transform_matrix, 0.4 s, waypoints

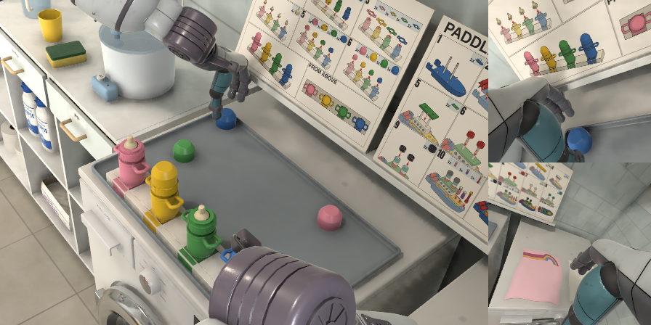R 770 -378 304, 1 0 -100, 100 0 1, 119, tips 21 -14 152, 30 130 154, 6 130 154. L 843 464 68, 1 0 -100, -71 -71 -1, 63, tips 21 -16 154, 34 -100 155, 9 -99 155. Camera 531 -653 912, 23 71 -66, 96 -26 6
right matrix: -0.001 1.000 0.005 0.770 1.000 0.001 0.001 -0.378 0.001 0.005 -1.000 0.304; gripper: 0.119; thumb: 0.021 -0.014 0.152; index: 0.030 0.130 0.154; middle: 0.006 0.130 0.154
left matrix: 0.708 -0.706 0.013 0.843 -0.706 -0.708 0.004 0.464 0.006 -0.012 -1.000 0.068; gripper: 0.063; thumb: 0.021 -0.016 0.154; index: 0.034 -0.100 0.155; middle: 0.009 -0.099 0.155

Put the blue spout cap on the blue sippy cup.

right middle: 0.006 0.130 0.155
left matrix: 0.708 -0.706 0.012 0.843 -0.706 -0.708 0.004 0.464 0.005 -0.011 -1.000 0.039; gripper: 0.036; thumb: 0.021 -0.029 0.154; index: 0.034 -0.087 0.155; middle: 0.010 -0.087 0.155
